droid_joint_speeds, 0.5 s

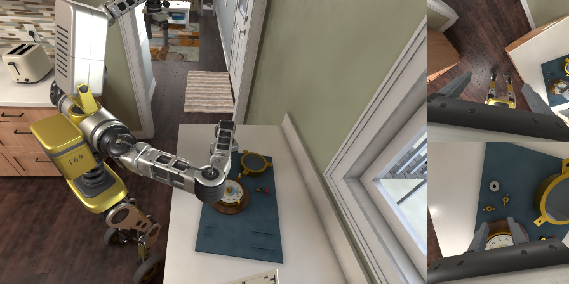R joints 104 77 -109 111 -89 85 -28, 386 -368 94, 0 -1 -100, 88 -47 0, 42. L joints 140 7 -127 36 -39 115 -156, 487 154 465, 0 0 -100, 0 -100 0, 110. Torso joints 462. Base. Camera -151 -737 846, 56 45 -69, 67 -74 6

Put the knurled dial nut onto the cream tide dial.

[-0.19, -0.46, -0.05, -0.21, -0.01, -0.25, -1.11, 0.62, 0.00, -0.01, 0.00, -0.02, 0.00, 0.01, 0.00, 0.00, -0.002, 0.000, 0.000, 0.000]
